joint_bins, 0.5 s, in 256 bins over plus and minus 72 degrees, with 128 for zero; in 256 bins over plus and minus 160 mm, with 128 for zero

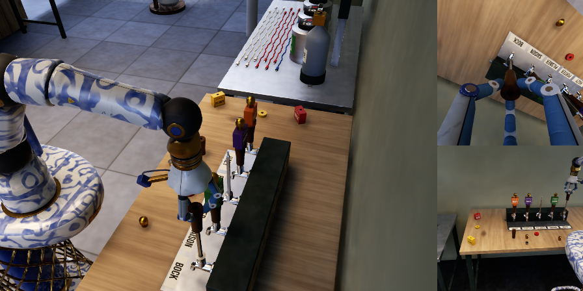R joints 20 31 30 78 -16 74 -80, 575 -3 318, 1 1 -100, -1 100 1, 28, tips 0 -20 146, 18 11 146, -21 12 146. Torso joints 572. Base. Camera 816 -451 941, -28 70 -66, 94 33 -4

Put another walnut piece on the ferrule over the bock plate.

127 136 125 141 124 108 131 24 128 128 128 128 128 128 128 128 128 128 128 128 128
